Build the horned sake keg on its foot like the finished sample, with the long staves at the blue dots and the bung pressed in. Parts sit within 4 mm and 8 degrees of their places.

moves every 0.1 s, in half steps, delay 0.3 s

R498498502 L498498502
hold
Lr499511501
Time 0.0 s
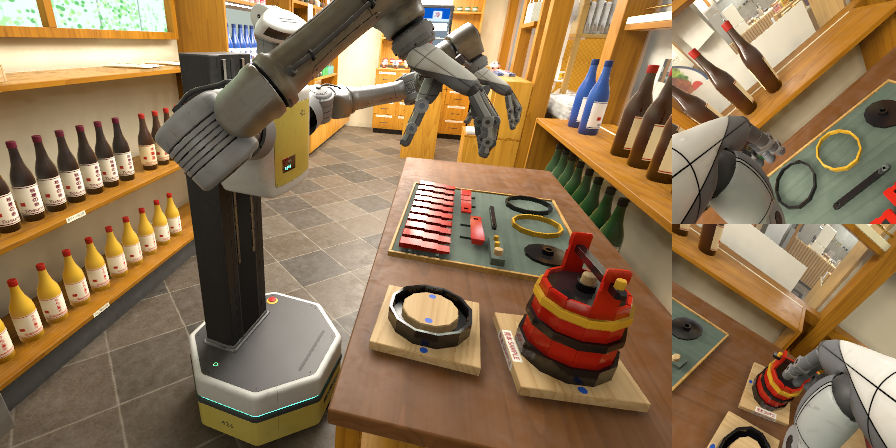C525 R546539405500600500594500465104t509490633i525612635m507613635r489613631e459535379 L612552531500600500406500535104t509510633i525388635m506387635r489387631e573540620

Lr499545493
Li501500500r500563468
Lr501551444
Lr502522452
hold
Lr500500492
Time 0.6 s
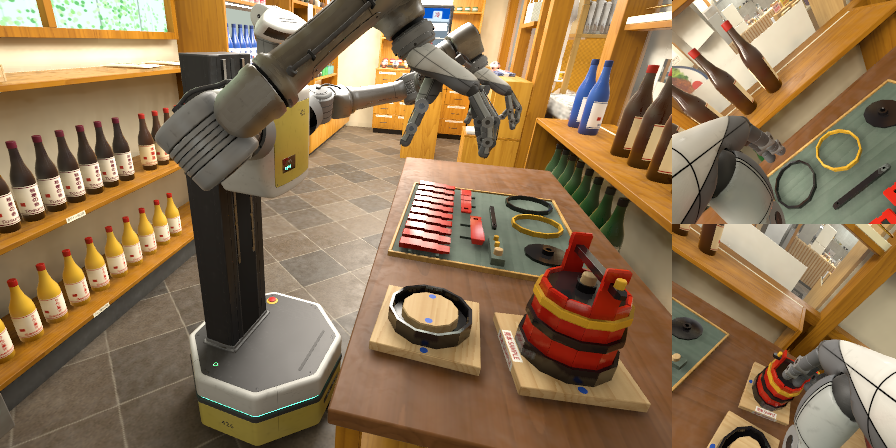C525 R546539405500600500594500465104t509490633i525612635m507613635r489613631e459535379 L612552531500600500406500535104t509510633i525388635m506387635r487446610e573540620

hold
hold
Rr500489501
Rr499455493
Ri501500500r499437468
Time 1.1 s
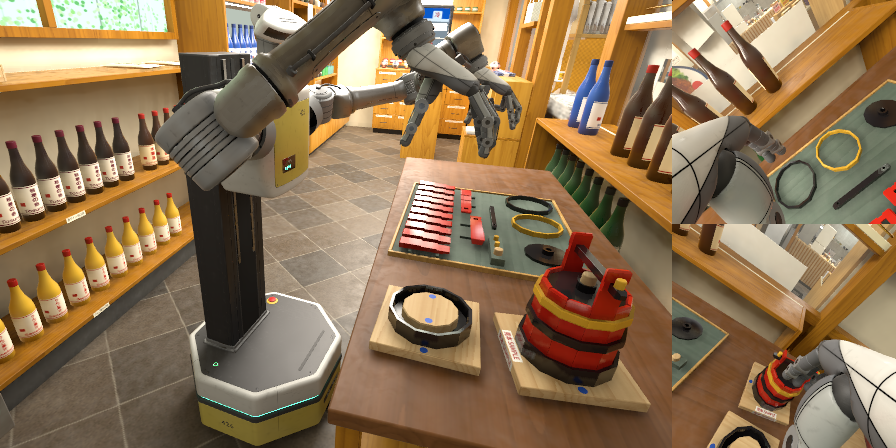C525 R546539405500600500594500465104t509490633i525612635m507613635r489613631e459535379 L612552531500600500406500535104t509510633i526388635m506387635r489457572e573540620

Rr500449443
Rr500478451
Rr501497475
Rr501501493
Rr501500498
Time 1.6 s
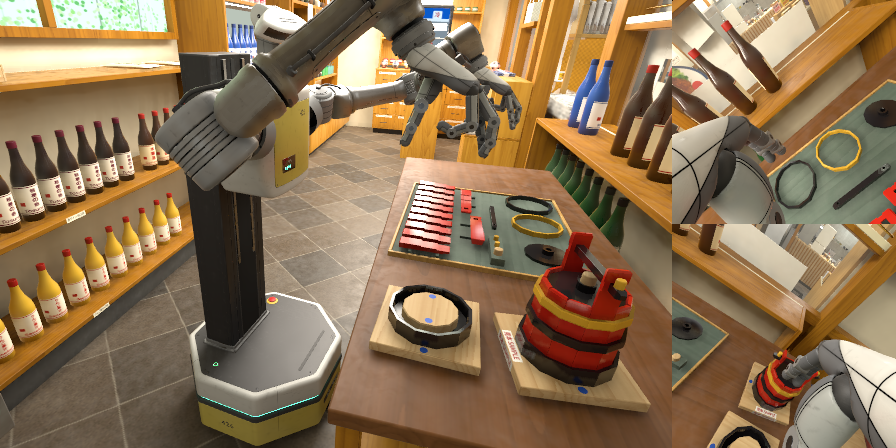C525 R546539405500600500594500465104t509490633i526612635m507613635r488543586e459535379 L612552531500600500406500535104t509510633i526388635m506387635r489457571e573540620

R498496502 L498496502
R498488502e504492501 L498488502e502492498
R498478502e504480501 L498478502e502482498
R498468502e504470501 L498468502e502472498
R497460504e504464501 L498462502e502464498
R498452502e506456501 L500452502e501456496
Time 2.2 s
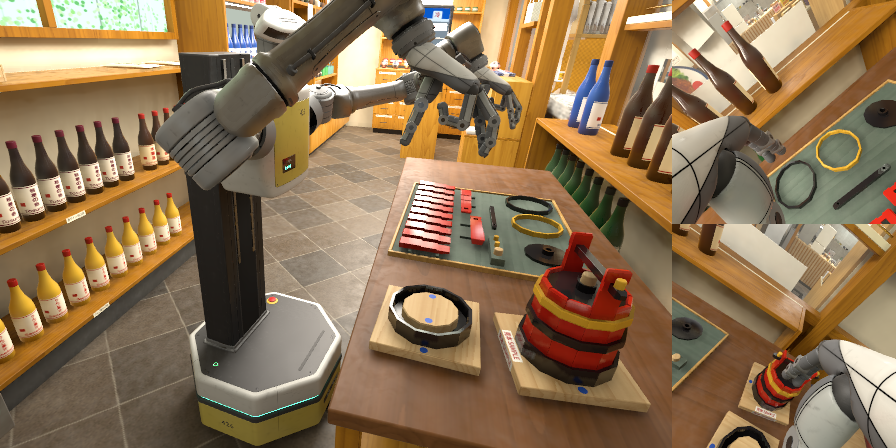C525 R546538405500600500594500465104t509490633i526612635m507613635r489543571e459534379 L612551531500600500406500535104t509510633i526388635m506387635r489457571e573539620

R498444502e510454501 L500444502e503454494
R498446502e510454501 L498446502e503454494
R500448502e506454501 L498450502e501454496
R500458502e504460501 L498458502e500460498
R497458504e506462501 L498458502e503464496
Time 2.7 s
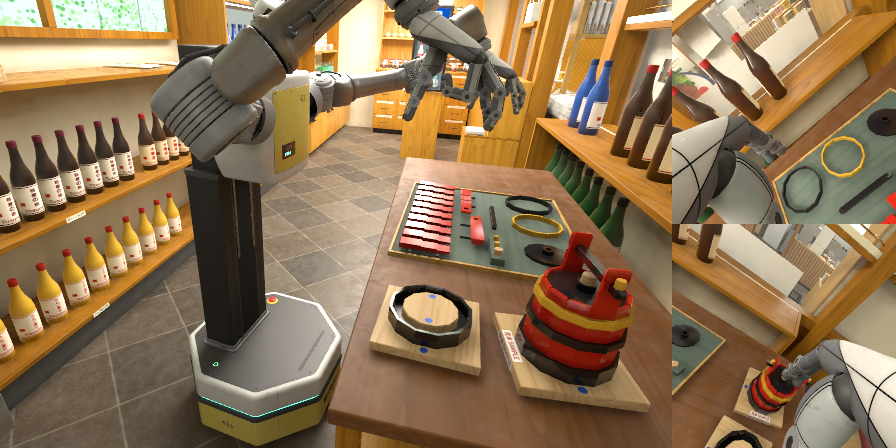C525 R546527405500600500594500465104t509490633i526612635m507613635r489543571e459524379 L612540531500600500406500535104t509510633i526388635m506387635r489457571e573529620

R497456504e506460501 L498456502e503462496
R498456502e504460501 L498458502e502460498
R498456502e504460501 L497458504e500460498
R498460502e504464501 L497462504e502464498
R498458502e506462501 L498458502e503464496
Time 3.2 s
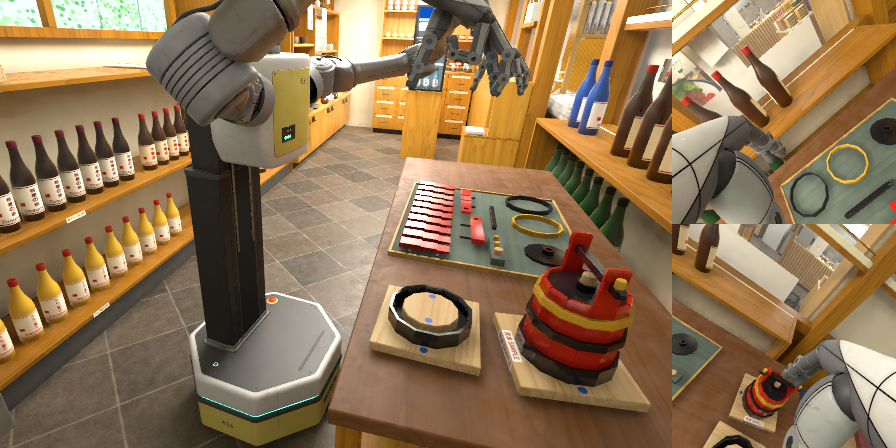C525 R546515405500600500594500465104t509490633i526612635m507613635r489543571e459512379 L612528531500600500406500535104t509510633i526388635m506387635r489457571e573517620

R498460502e504462501 L500458502e503462496
R498458502e506462501 L498456502e503462496
R498456502e506460501 L498456502e503460496
R498454502e506458501 L498456502e503460496
R497456504e504458501 L498458502e502460498
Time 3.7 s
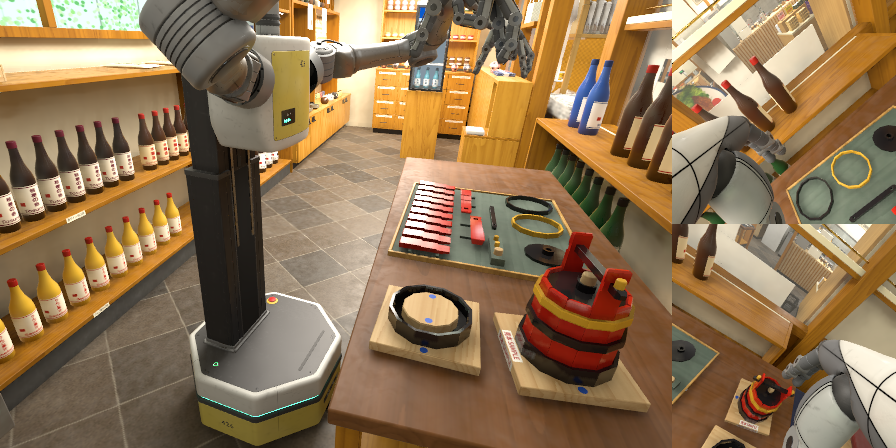C525 R546504405500600500594500465104t509490633i526612635m507613635r489543571e459501379 L612517531500600500406500535104t509510633i526388635m506387635r489457571e573506620

R497454504e506458501 L498454502e500458498
R498458502e504462501 L498460502e500462498
R498462502e506466501 L498462502e503466496
R498462502e506464501 L498460502e503466496
R498460502e506464501 L498460502e503464496
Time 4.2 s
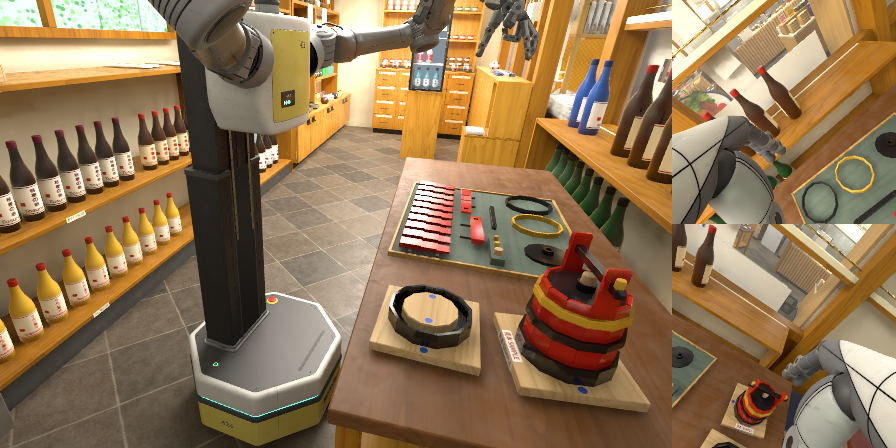C525 R546493405500600500594500465104t509490633i526612635m507613635r489543571e459489379 L612506531500600500406500535104t509510633i526388635m506387635r489457571e573494620

R498462502e504464501 L497462504e502466498
R497468504e502466498 L497468504e502468500
R497478504e502474498 L498478502e502476500
R498488502e504488501 L498490502e502488498
hold
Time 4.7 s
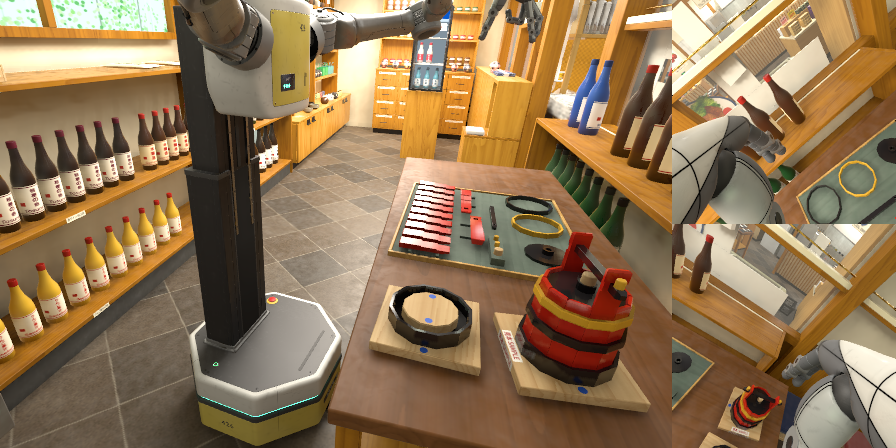C525 R546483405500600500594500465104t509490633i526612635m507613635r489543571e459479379 L612496531500600500406500535104t509510633i526388635m506387635r489457571e573485620

hold
hold
hold
hold
B501495499
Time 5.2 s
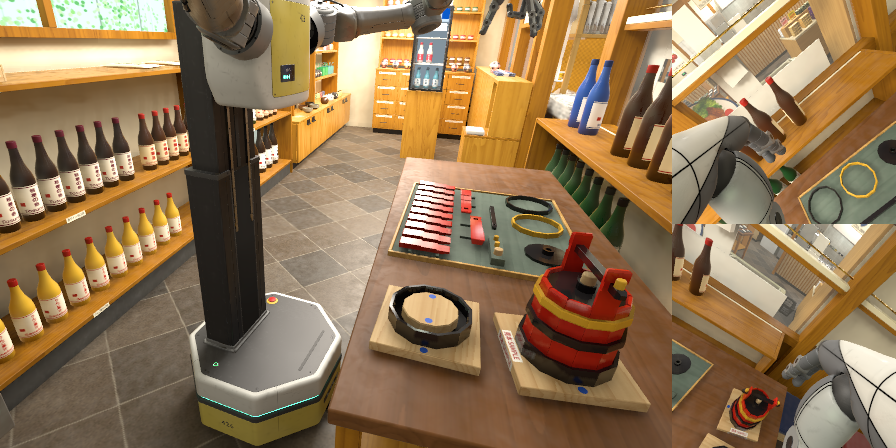C525 R546480405500600500594500465104t509490633i526612635m507613635r489543571e459476379 L612494531500600500406500535104t509510633i526388635m506387635r489457571e573481620

B502485497
B505472495
B507459493
B508449491
B509443489
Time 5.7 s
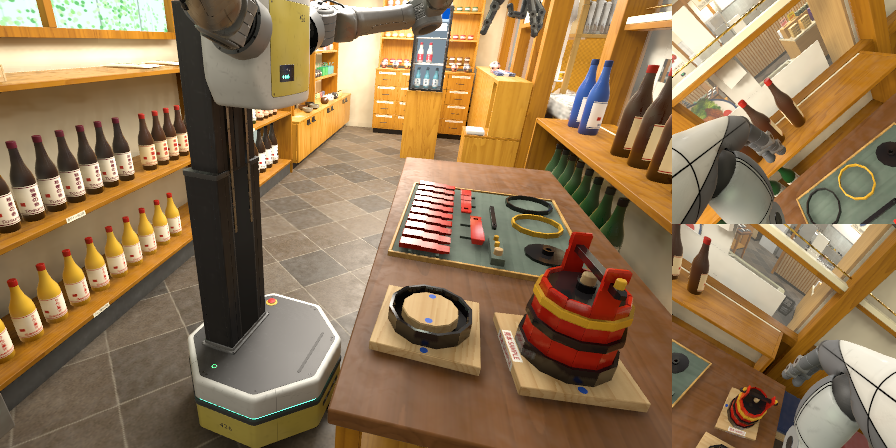C525 R545479402500600499593500464104t509490633i526612635m507613635r489543571e457476376 L612494528500600499407500536104t509510633i526388635m506387635r489457571e573481617

B510440488
B509440489
B508444490
B508452491
B507462492
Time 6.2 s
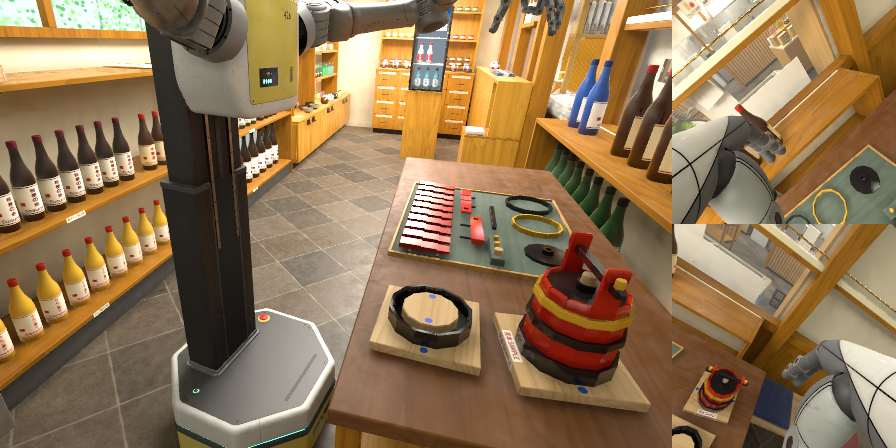C525 R533480368500600500592500461104t509490633i526612635m507613635r489543571e446476349 L605493491500600500408500539104t509510633i526388635m506387635r489457571e570481586

B504474495
B502487498
hold
hold
hold
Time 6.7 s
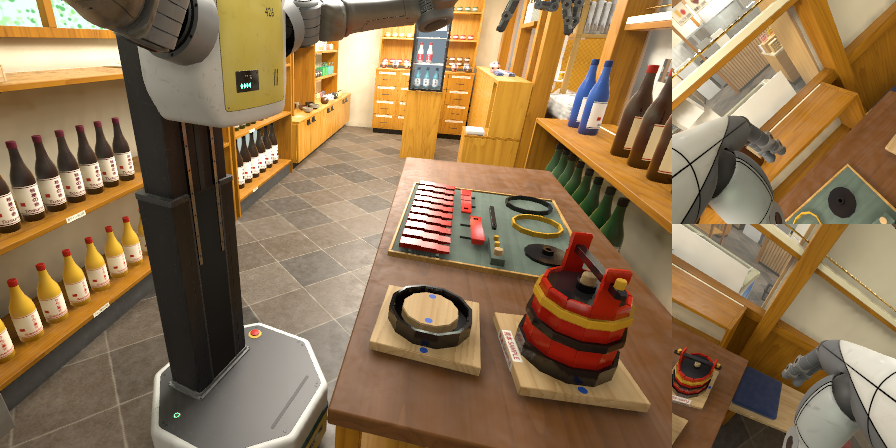C525 R524480344500600501591500458104t509490633i526612635m507613635r489543571e436476326 L599493465500600501409500542104t509510633i526388635m506387635r489457571e566481559

hold
L495496491
R497500496
hold
hold
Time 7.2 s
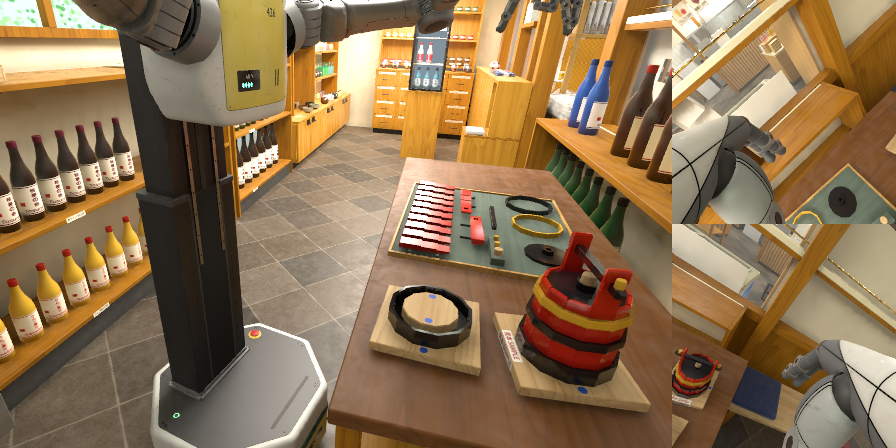C525 R525480346500600500591500458104t509490633i526612635m507613635r489543571e436476325 L600493467500600500409500542104t509510633i526388635m506387635r489457571e566481558

hold
R503502506
R514516516500502500500
R530536534e530506502
R547556557498504500500e546500506
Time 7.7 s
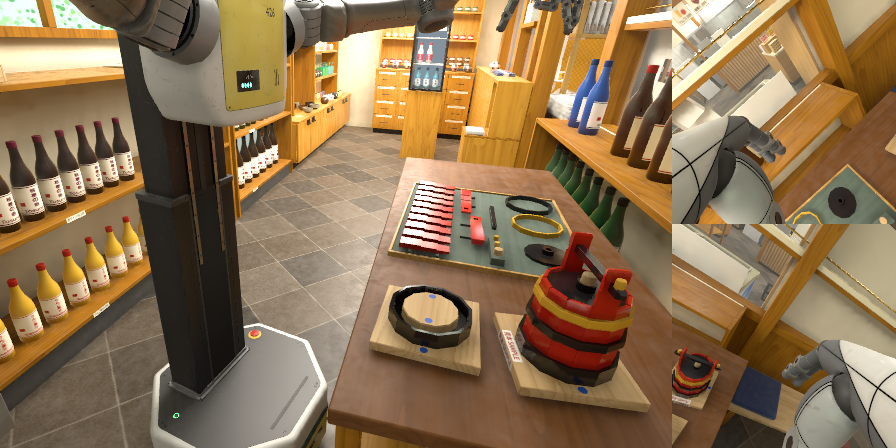C525 R525480346500600500591500458104t509490633i526612635m507613635r489543571e436476325 L600493467500600500409500542104t509510633i526388635m506387635r489457571e566481558

R560574581496504499500e561498510
R565592604494502499500e575500514
R560608621494498497500e584500519
R548618636497496496500e588498524
R529628645499492494500e590494532
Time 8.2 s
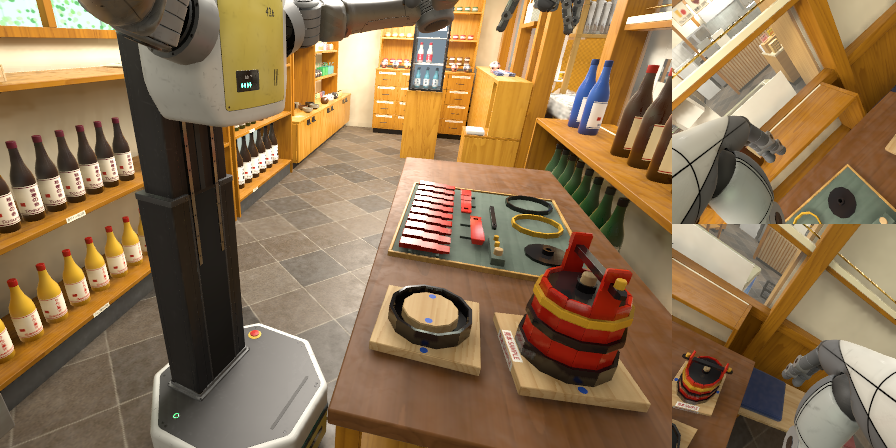C525 R536494359499600498590500456104t509490633i526612635m507613635r489543571e445476326 L600493467500600500409500542104t509510633i526388635m506387635r489457571e566481558

R505630642499488494500e588490538
R482626635501486494500e585486544
R461620622504486497500e578480547
R446610602506484501500e569484546
R439592577505486505500e557484542
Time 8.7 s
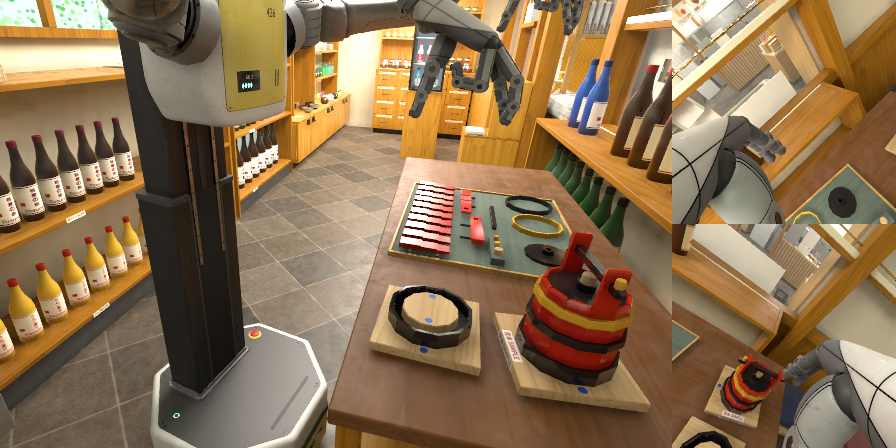C525 R545528394503600495592495462104t509490633i526612635m507613635r489543571e468474334 L600493467500600500409500542104t509510633i526388635m506387635r489457571e566481558

R438574556505488505500e544484534
R447554537505492505500e531486526
R461534521503494504500e520490519
R479518509e511494510
hold
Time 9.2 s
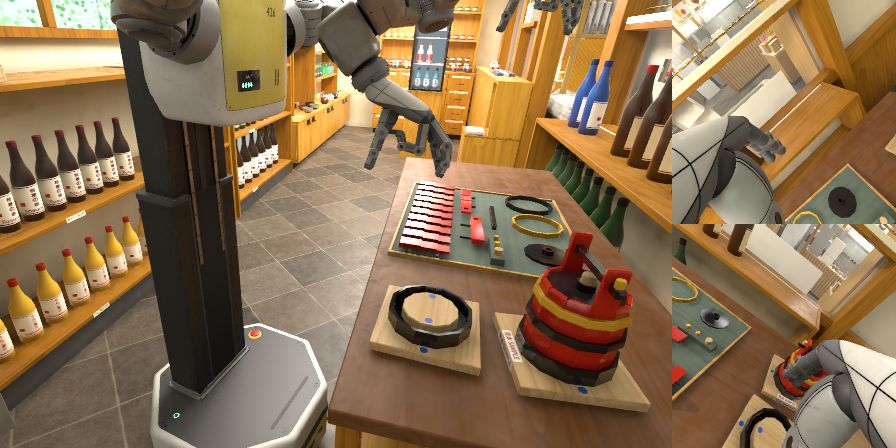C525 R531553417502600499596498473104t509490633i526612635m507613635r489543571e485469346 L600493467500600500409500542104t509510633i526388635m506387635r489457571e566481558

R496500499
hold
hold
hold
hold
R496496499
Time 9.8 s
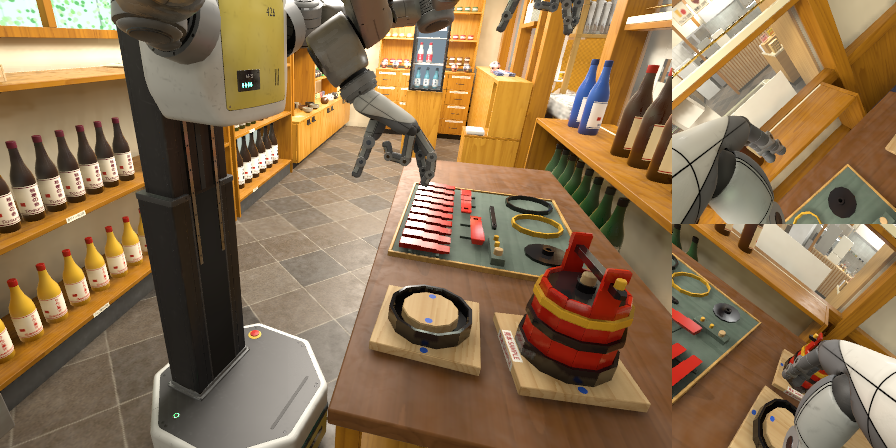C525 R528557419500600500597500475104t509490633i526612635m507613635r489543571e488468349 L600493467500600500409500542104t509510633i526388635m506387635r489457571e566481558

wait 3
Rt501505501i500497501m500497500 L486520498500510500500t501495501i500503501m500503500
Rt501508501i500493501m500494500 L474544497500520500500t501492501i500507501m500506500
R496500501t502510500i500490500m500491500 L462568495500530500500t502490500i500510500m500509500
Rt502510500i500490499m500490500 L454586494500538500500t502490500i500510499m500510500
Rt502510500i500491499m500489500 L446602493500546500500t502490500i500509499m500511500
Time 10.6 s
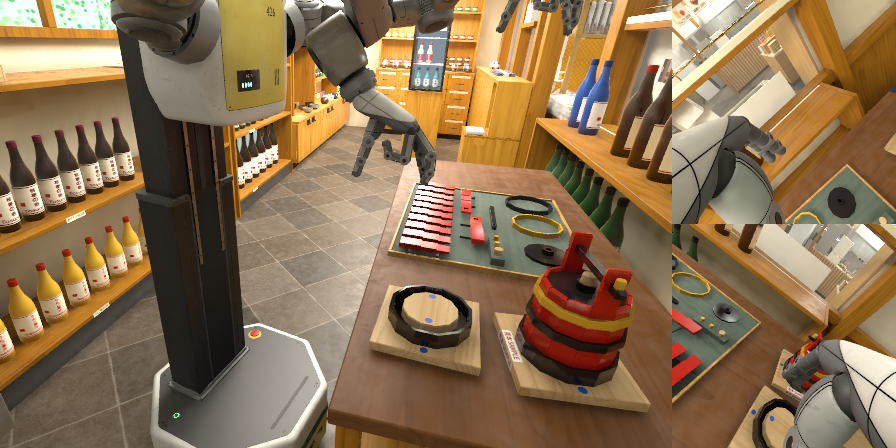C525 R528557418500600500597500475104t509491633i526612635m507612635r489543571e488468348 L599495467500600500410500544104t509509633i526388635m506388635r489457571e566482559

R498498500t502510500i500491500m500489500 L441610490500550500500t502490500i500509500m500511500
Rt502510500i500491500m500490500 L439612490500552502500t502490500i500510500m500511500
Rt502510500i500490500m500490500 L441614490500552502500t502490500i500510500m500510500
Rt502510500i500490500m500490500 L441614490498552502500t502490500i500510500m500510500
Rt502509500i500489500m500489500 L441614490498550502500t501492500i500505500m500510500
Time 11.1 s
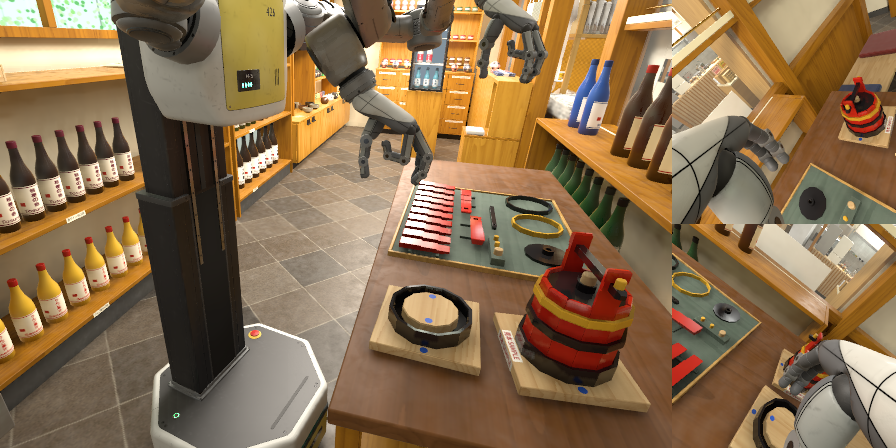C525 R527557419500600500597500475071t512508634i526595635m506596635r489543571e488468348 L587519465501600501432500573071t512492634i526405635m506404635r489457571e563496568

Rt501509500i500489500m500489500 L439614490500550502500t500498500i500505500m500505500
Rt501509500i500489500m500489500 L439614490500550500500t500498500i500505500m500503500
Rt501509500i500495500m500495500 L441612490500550500500t500497500i500502500m500502500
Rt500502500i500495500m500495500 L441610490500550502500t501483497i499507499m500509498r500499497
Rt500503500m500496500 L445604491500548502500t500499500i500501500m500501500r501500500
